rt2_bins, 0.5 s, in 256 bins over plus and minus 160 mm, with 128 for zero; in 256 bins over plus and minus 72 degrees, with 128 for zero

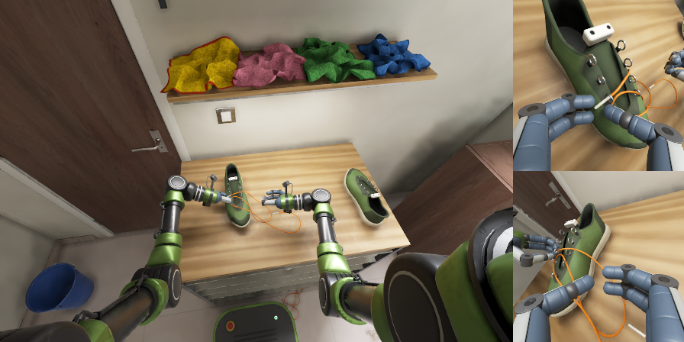R 565 -118 973, 59 63 -50, 48 -77 -41, 10, tips 0 -14 130, 12 13 131, -12 13 131. L 587 47 961, 28 -54 -80, -59 -75 30, 10, tips 0 14 129, 12 -13 130, -12 -13 130. Base. Camera 107 -11 1787, 59 -9 -80, -15 -99 0

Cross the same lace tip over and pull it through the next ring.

0 128 128 128 128 128 128 235 128 128 128 128 128 128 128 128 128 127 128 127 128 128 128 255 128 121 128 128 135 128 128 135 128 128 128 128
